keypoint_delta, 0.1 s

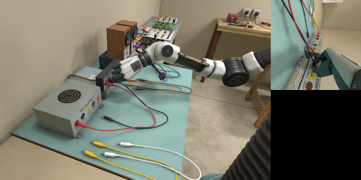R -70 380 590, -77 58 26, -37 -7 -93, 0, tips 14 37 124, 16 56 126, 6 45 63, -11 43 56, -22 42 51. Base. Camera 464, 4 59 81, 100 -6 0

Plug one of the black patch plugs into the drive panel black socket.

R494499502499499501499499501t503529487i506471486m500500500r500500500l500500500 B500500500
